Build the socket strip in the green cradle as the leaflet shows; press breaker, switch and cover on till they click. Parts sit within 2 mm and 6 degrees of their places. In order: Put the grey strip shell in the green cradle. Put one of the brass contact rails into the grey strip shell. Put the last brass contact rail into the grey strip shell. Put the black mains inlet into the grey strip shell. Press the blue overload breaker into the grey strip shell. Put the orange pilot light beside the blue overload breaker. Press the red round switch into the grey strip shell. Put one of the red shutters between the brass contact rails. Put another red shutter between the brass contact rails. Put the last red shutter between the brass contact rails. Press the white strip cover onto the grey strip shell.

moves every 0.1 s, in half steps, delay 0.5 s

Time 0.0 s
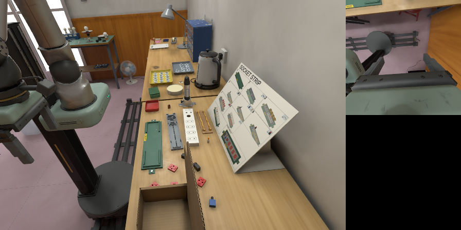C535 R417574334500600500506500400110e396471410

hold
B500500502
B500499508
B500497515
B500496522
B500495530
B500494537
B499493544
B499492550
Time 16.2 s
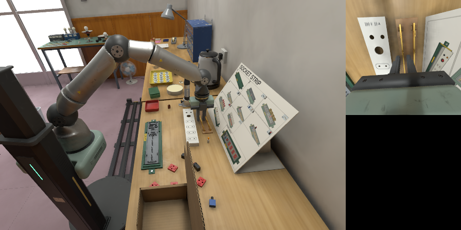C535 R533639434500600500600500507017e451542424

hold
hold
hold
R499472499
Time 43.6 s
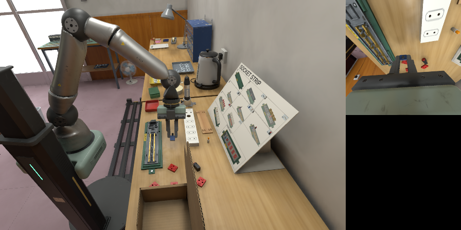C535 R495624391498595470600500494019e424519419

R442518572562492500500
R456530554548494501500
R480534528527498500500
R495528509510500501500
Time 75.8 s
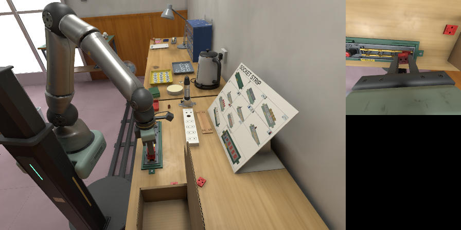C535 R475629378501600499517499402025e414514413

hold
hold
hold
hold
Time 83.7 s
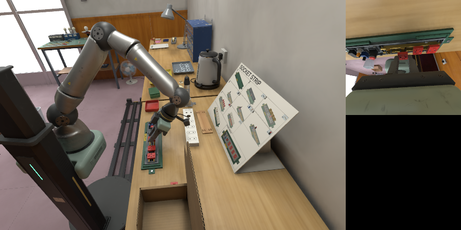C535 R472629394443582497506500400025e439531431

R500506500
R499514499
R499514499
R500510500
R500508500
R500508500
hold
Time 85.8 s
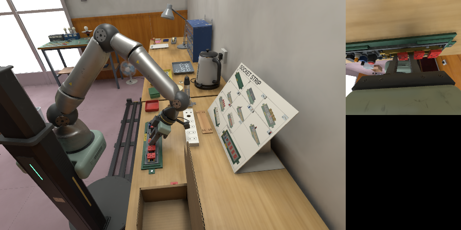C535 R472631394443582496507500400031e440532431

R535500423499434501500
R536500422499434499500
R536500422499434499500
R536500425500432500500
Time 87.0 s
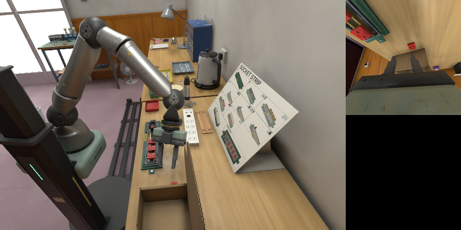C535 R494625348491582443599500485039e435525419

R500500500500500500500
hold
hold
hold
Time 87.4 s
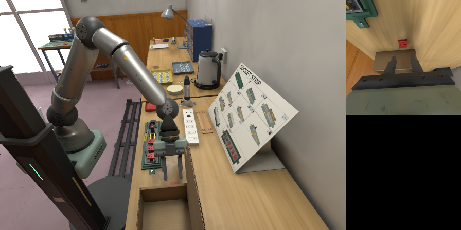C535 R497628341504582443600500507039e435525415

hold
R500520500500502500500
R501538499500506500500
R501544499
R500540500500502500500
R500530500
R500518500
hold
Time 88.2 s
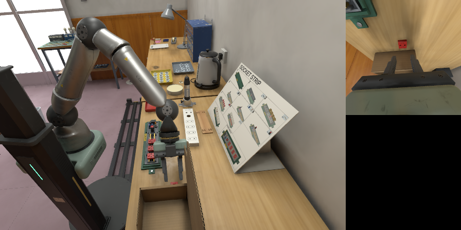C535 R497631341503582443600500506039e438527415

R500502500
R500500500500500500482
hold
hold
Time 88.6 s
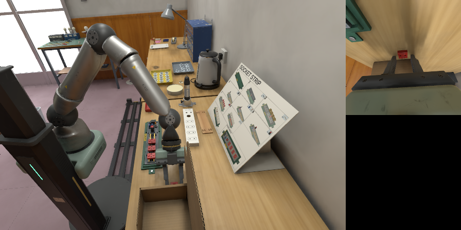C535 R498639341502582442600500504039e443531416

hold
R500500500500500500495
hold
hold
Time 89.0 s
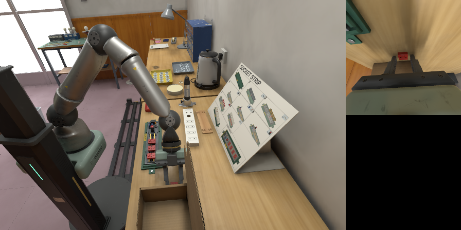C535 R497640341502582442600500504025e443531416

R499474504500504500500
R493448513500510500500
R482442538500528500500e470478524
R472450564500548500500e478488539
R464468581501558501500e491500543
R459490587501564501500e502510540
R460500591500566503500
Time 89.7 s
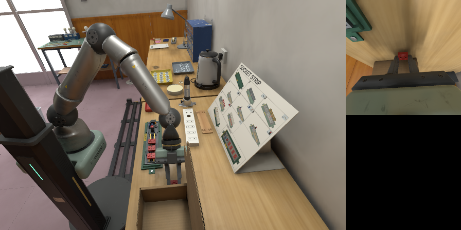C535 R497634342500582442600500500025e439528416

R460500594500566503500
R460502594500566500500
R460502594500566500500
R462502595501566501500
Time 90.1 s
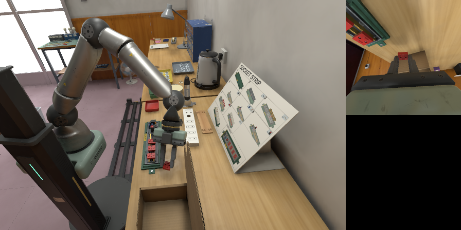C535 R489627359478582448592499460025e436527425

R465502595501566501500
R464504592501564501500
R467508586501560501500
R477512563501544501500
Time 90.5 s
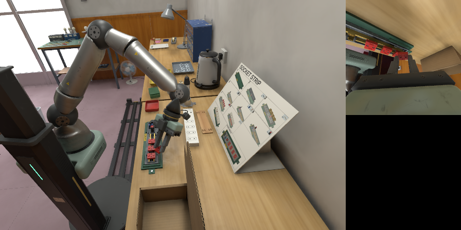C535 R482627377458582462566499425025e437529430

R489516539501526501500
R495512517500512500500
R497504506500504500500
hold
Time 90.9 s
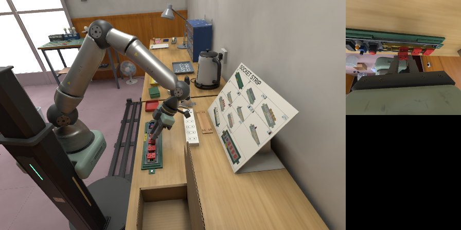C535 R473627399444582489518499402025e436530434

hold
hold
hold
hold
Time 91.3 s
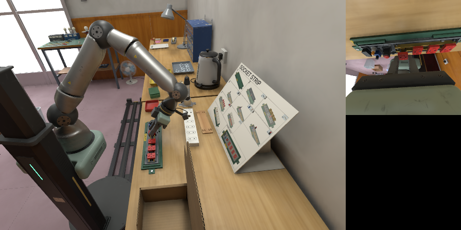C535 R471629404443582496506500400025e436530435

R499508499
R499514499
R500514500
R500512500
R500510500
R500506500
hold
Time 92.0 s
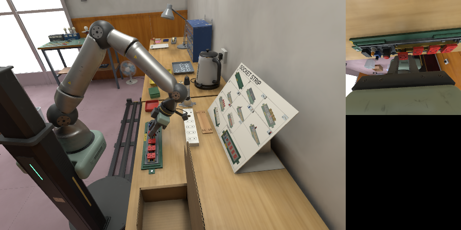C535 R471631404443582496506500400025e437531435

hold
R500502500500500500510
R500502500500500500506
hold
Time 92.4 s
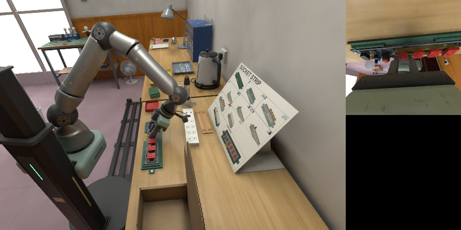C535 R471633404443582496506500400025e438532435

hold
hold
hold
R503474500
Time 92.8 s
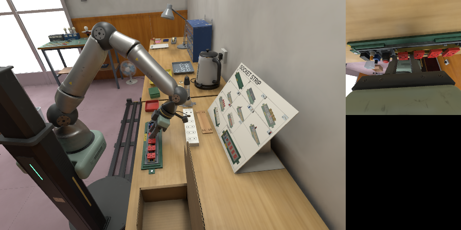C535 R471633404443582496506500400035e438532435

R506450500500496497534
R523446505501478490500
R543456509504460484500
R554476515506450481500
R560494514508444480500
R563502517509442478500
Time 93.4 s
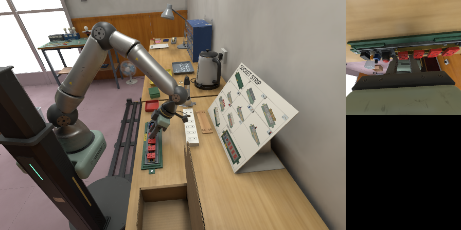C535 R472629404443582496507500400032e435529435

R562502519510444480500
R562504519513444482500
R563502520518444484500
R562502521519444485500
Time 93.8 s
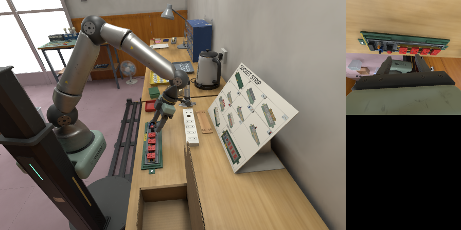C535 R481622407457589483537501407065e430525435

R560502523518444486500
R559502524521444489500
R556504524522444491500
R556516524522446493500
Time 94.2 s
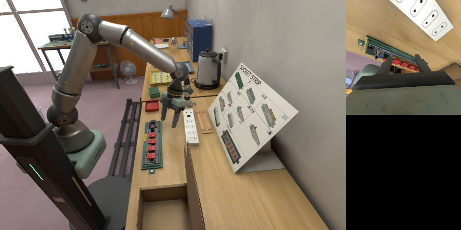C535 R495623411479595478574501433065e428524433

R549526523520452496500
R532532513513470498500
R512530505507486498500
R503518503
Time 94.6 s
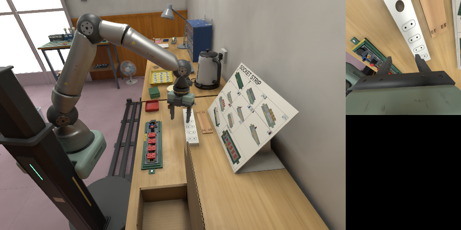C535 R509623416496599488596501470065e431524428

hold
hold
hold
hold
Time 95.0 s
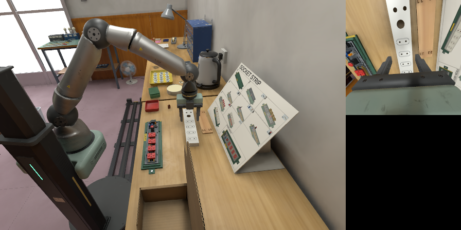C535 R518629420500600499600500500065e438528424

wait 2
R500518500
R500534500499500501500
R500540500
R500536500
R499526499
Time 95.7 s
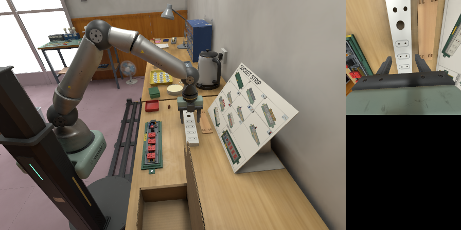C535 R518630420501600500600499501065e438528424

R500516500
R500508500
hold
hold
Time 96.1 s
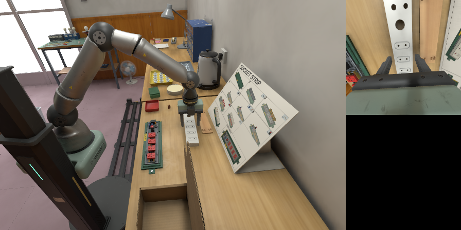C535 R518637420500600500600500501065e441531425

R500500500500500500481
hold
hold
hold
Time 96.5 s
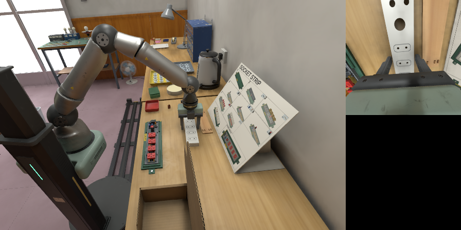C535 R518640420500600499600500501065e442532425

hold
R500500500500500500490
hold
hold
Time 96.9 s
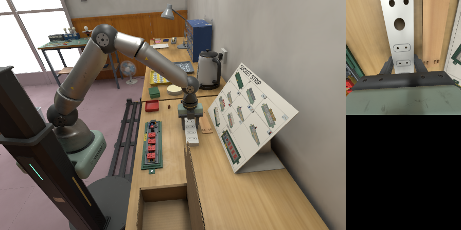C535 R518640420500600500600500501053e442532425

R500476500
R499448499
R493424496e469472499
R483414489e457466496
R458426478501498501500
R436446463
R423470457500498500500
R417490454500496500500
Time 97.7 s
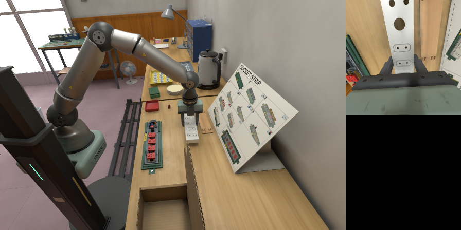C535 R517632420500600500600500501053e440530424

R414498451
R414500451499498501500
R413506453499496501500
R417514454
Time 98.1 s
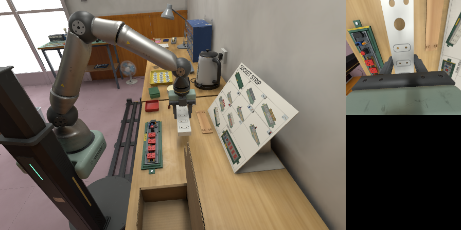C535 R504618413500600500600500502053e424519420

R432534462500498500500
R449554473
R472552486
R490536493
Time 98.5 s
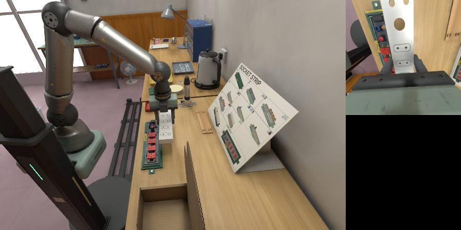C535 R485618402500600500600500505053e409512414

R499518499
hold
hold
hold
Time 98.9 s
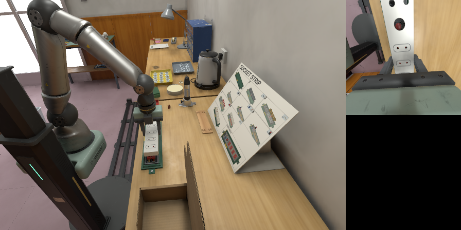C535 R474628396500600500600500506053e406511412

hold
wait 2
R504506501499498513500
R506514503497498521500
R506514503496500516500
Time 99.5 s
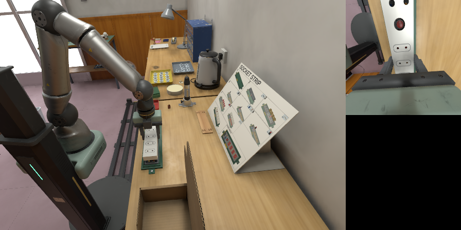C535 R473630395500600500600500506053e408511412

R500506500
R497502500
R494500500
R494500500
R496500499
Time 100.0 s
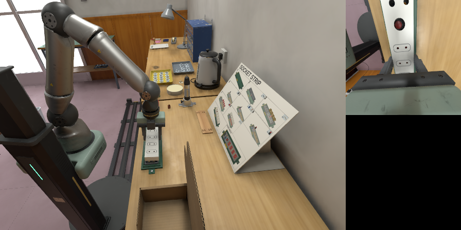C535 R474632396490599498599510506053e415514414

R497502500500500497500
R499504499501500493500
R501506499502500489500
R503510500502498486500
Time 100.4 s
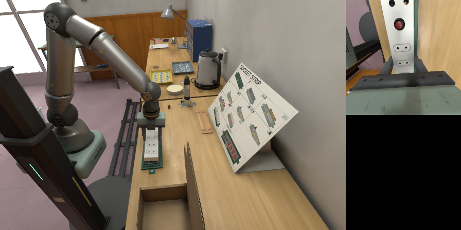C535 R473633396490599498599511506053e414514414

R503510500501500490500
R500508500501500496500
R500506500
R500504500
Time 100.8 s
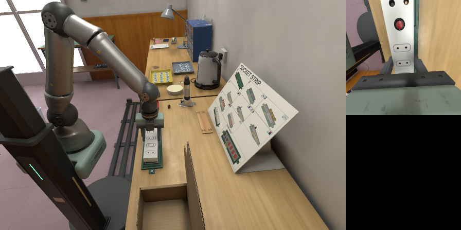C535 R473633395493600499600507506053e413513413

hold
hold
R500510500
R500516500
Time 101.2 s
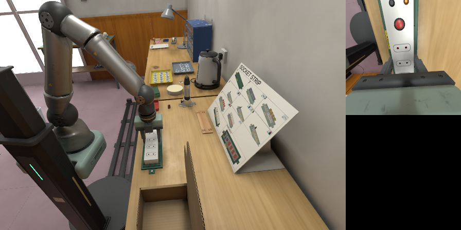C535 R473635395500600500600500507053e412513413

R500520500
R500524500
hold
R500522500
R500512500
R500502500
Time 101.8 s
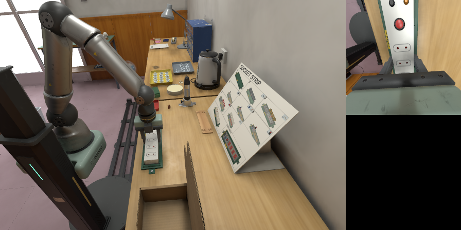C535 R473636396500600500600500507053e412513413

R500500500
hold
hold
R500500500500500500511
hold
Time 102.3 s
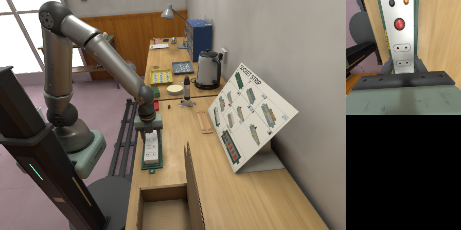C535 R473636396500600500600500507053e412513413

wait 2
R500492500
R500474500
R500454500
R500440500
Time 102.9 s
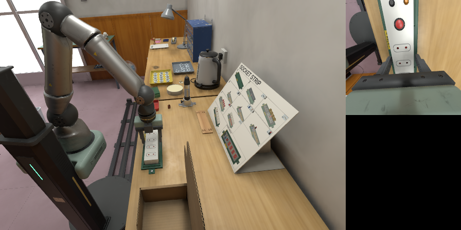C535 R473636396500600500600500507064e412513413

R500434500
R500434500
R501446499
R501462499
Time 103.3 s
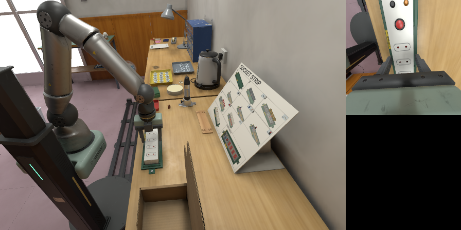C535 R473632395500600500600500507064e408511412

R500480500
R501492501
hold
hold
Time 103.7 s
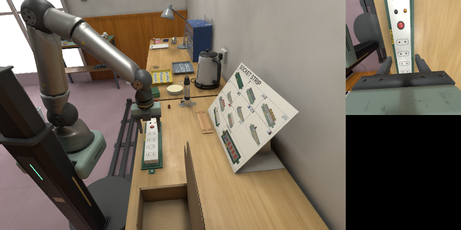C535 R473617396500600500600500507064e398509410

hold
hold
hold
hold
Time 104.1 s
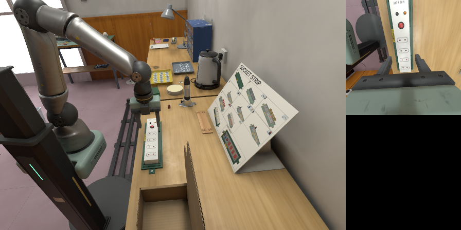C535 R474613395500600500600500507064e397509410

hold
hold
hold
hold
